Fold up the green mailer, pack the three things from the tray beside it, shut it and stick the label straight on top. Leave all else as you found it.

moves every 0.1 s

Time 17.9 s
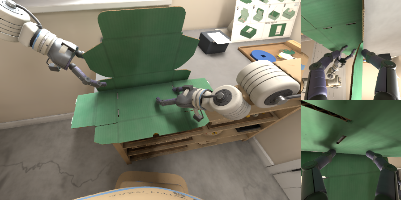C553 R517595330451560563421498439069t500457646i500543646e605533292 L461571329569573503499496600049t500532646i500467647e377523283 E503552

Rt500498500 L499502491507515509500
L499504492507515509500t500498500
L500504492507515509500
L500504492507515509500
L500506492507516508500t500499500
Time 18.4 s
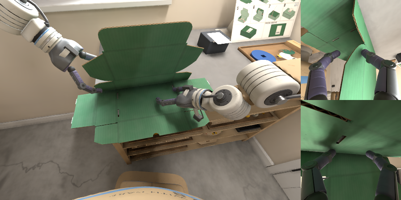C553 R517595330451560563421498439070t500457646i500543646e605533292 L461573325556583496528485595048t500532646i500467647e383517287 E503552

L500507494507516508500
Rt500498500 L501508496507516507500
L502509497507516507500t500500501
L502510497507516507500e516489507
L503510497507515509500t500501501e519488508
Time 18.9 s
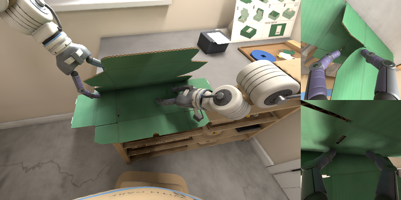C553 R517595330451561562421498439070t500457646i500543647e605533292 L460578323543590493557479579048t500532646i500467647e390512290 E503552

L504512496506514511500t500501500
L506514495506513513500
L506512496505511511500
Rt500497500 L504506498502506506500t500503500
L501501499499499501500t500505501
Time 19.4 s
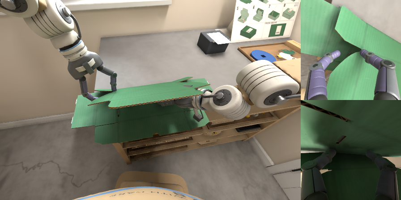C552 R517595330451560563421498439070t500457646i500543647e605533292 L461583322525597495575484564045t500529645i500467647e400508295 E503552

L500496499496492496500t500507502
L499492501494487492500
L499488502494485491500t500507502
L499486502494484490500t500506501
L499485501494484490500
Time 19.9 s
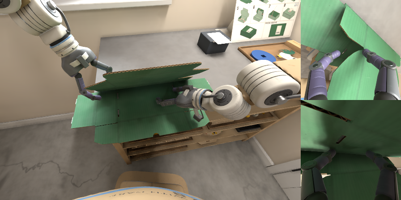C553 R517595330451561562421498439070t500457646i500543647e605533292 L461579323538592493557482580053t500536647i500467647e392511291 E503552

L498487501494485490500
L498487502493485490500t500499500
L499489503493485491500t500498499
L500491504493485492500t500497499
L501493505493484491500t500496499
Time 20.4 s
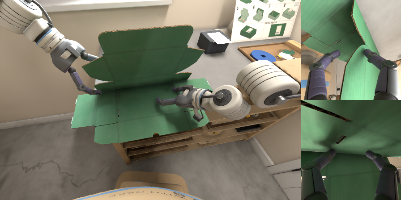C553 R517595330451560562421498439070t500456646i500543647e605533292 L461573325555584496530485594053t500537646i500467647e384516287 E503552

L501493506493485491500
L501494506493485492500t500496500
L502495506493485492500
L502495507493485492500t500497500
L502496508493485492500
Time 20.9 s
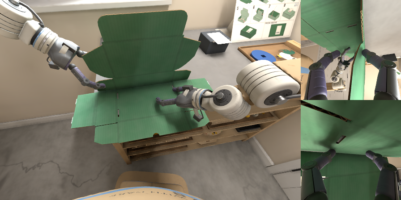C553 R517595330451561563421498439070t500456646i500543647e605533292 L461571329567574503501496600050t500533646i500467647e378523284 E503552

L502497509493485492500
L502498508493485492500
Rt500498500 L502498507494487493500
L502498503497493496500
Ri500505501
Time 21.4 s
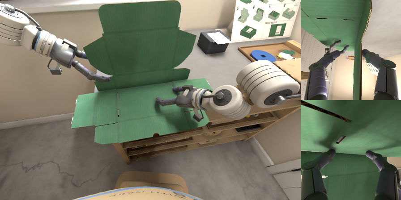C553 R517595330451561562421498439070t500456646i500543647e605533292 L462570333574566511478508597049t500533646i500467647e375528282 E503552

hold
L501499499500500500500t500500499
L501499500499498499500
L502498504496492496500t500501500e499502498
L502498508493487493500e496504496
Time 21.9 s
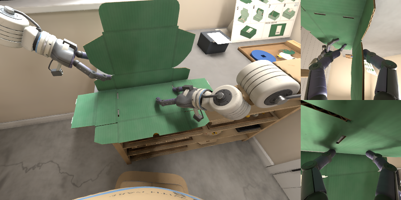C553 R517595330451561562421498439070t500456646i500543647e605533292 L463569335576564515471513595050t500534646i500467647e374528281 E503552

L502498510492485492500
L501499512491485493500
L498502518490486494500
L497505523488488495500
L496506525487488495500
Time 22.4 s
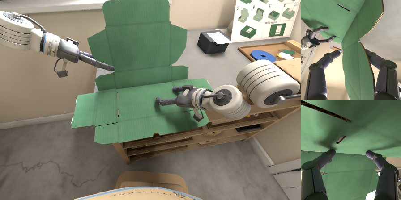C553 R517595330451561562421498439070t500456646i500543647e605533292 L462571345578558522451535580050t500534646i500467647e374531282 E503552

R500502499 L490505520488487496500
R500493499 L475503510492486497500
R500481498 L462503501495485498500
R499469498t500499500i500500499e493468498 L457502497496484498500
R500470498t500501500i500497499e495469496 L463501497497486498500
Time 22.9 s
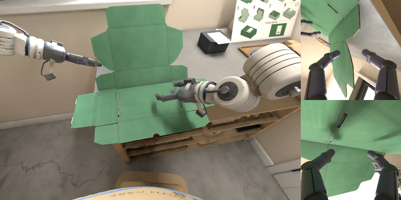C553 R517586330452561563421500439075t500455646i500546647e603524291 L445573349574557535435548558050t500534646i500467647e369534274 E503552

R500483499t500502500i500496499e497486498 L482500498
Re498497500 L497500500500498500500
hold
hold
L500498498 B498499502
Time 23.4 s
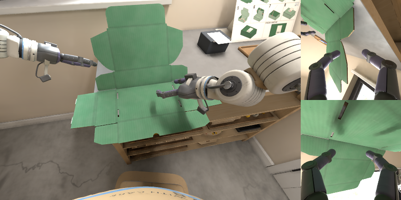C553 R517584330452562562421500439070t500456646i500543646e602520290 L442574349573557538433549556050t500534646i500467647e367535271 E503552

R501499498 B490493511
B478485524
B466477536
B458472543
B454468548
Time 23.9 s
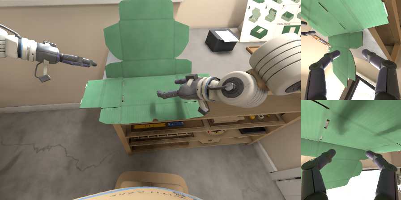C553 R517584329452562563421500439070t500456646i500543646e603520291 L443573348573557538433549556050t500534646i500467647e366535276 E503552

B456469547
B462473542
L500501502499500500500 B470479533
B482488519
hold
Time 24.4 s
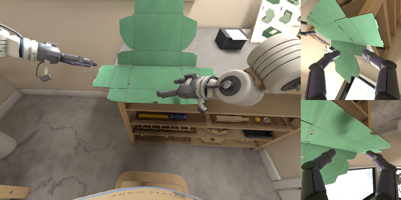C552 R516584331452562562421500439070t500456646i500543646e602520292 L442573350573557538433549555050t500534646i500467647e367535273 E503552

hold
hold
hold
hold
hold
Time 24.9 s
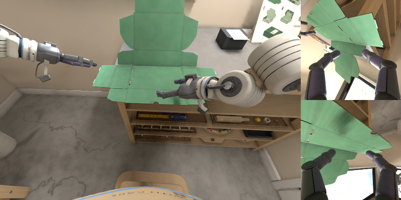C553 R517584330452562562421500439070t500456646i500543646e602520291 L442573349573557537433549555050t500534646i500467647e367535271 E503552

hold
R503501521497505498500t500504500i500495500 L507504513505504504500
R505503542493510495500t500510500 L512510526510507508500
R506504552491513494500t500505500i500495500 L514512531511508510500
R506504550492513494500t500505500i500495500 L513510528510507509500
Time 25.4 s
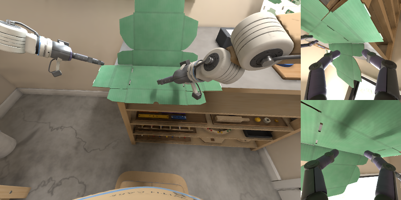C553 R519586347465571562413500451058t500463646i500538646e596519293 L447578359570560538434534567050t500534646i500467647e373534279 E503552

R506503550492513494500t500503500i500495500e463498511 L513508525510507508500
R506504548492513494500t500501500i500499500e457498510 L512508525510507508500
R504506530490511495500t500507499i500491499 L511509525510507509500
R502508511488508496500t500501500i500498500 L512509526511507509500
R501510501487507496500t500506499i500492499 L512509525510506508500
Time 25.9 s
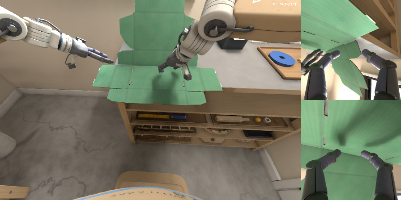C553 R521590363484585551405501468046t500468646i500532646e577518297 L453584374566564539441511580050t500534646i500467647e385533291 E503552

R500511500487507497500t500498501i500502501 L512509525510506508500
R500511500487508497500t500498500 L512509525510506508500
R500510500488507497500 L515509523510507507500
R500508498492504498500t500498500 L525507511506511503500
Rt500498501 L533503496503514498500
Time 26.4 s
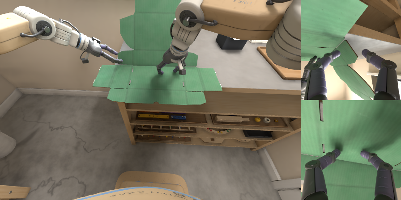C553 R521594364492593536402500478046t500467645i500530646e561521298 L462589384567564537456495589050t500534646i500467647e400534301 E503552

Ri500504501 L526493481501514496500
Rt500498501i500505501 L511483471502512497500
Ri500505502 L509480467506509502500
Rt500497501 L516483468511505508500e479484488
Ri500506502 L527488475513502512500t500499500
